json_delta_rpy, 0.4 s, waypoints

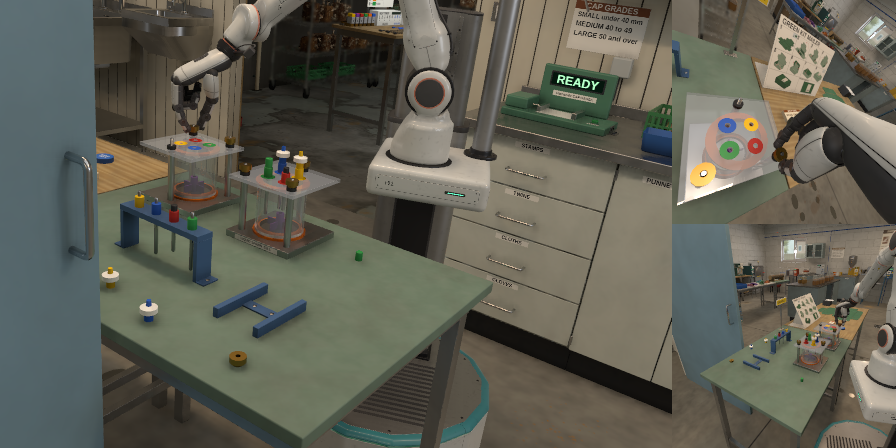R 174 -568 172, -1 0 -100, 43 -90 0, 3, tips 6 49 176, 33 83 179, 9 63 99, -14 59 88, -31 57 80. Base. Camera 1745 91 611, -92 -16 -37, -21 97 11

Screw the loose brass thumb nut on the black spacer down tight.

{"arm": {"position": {"x": -0.7, "y": -0.5, "z": -0.1}, "rotation": {"roll": 0.0, "pitch": 0.1, "yaw": -0.1}, "grip": 0.00, "thumb": {"thumb_x": 18.0, "thumb_y": 4.5, "thumb_z": -2.0}, "index": {"index_x": -9.7, "index_y": -4.1, "index_z": -2.8}, "middle": {"middle_x": 0.0, "middle_y": -0.1, "middle_z": -0.4}, "ring": {"ring_x": -0.1, "ring_y": -0.1, "ring_z": -0.2}, "little": {"little_x": 0.6, "little_y": 0.0, "little_z": -0.3}}, "base": {"forward": -0.2, "left": -0.1, "turn_left": 0.0}}
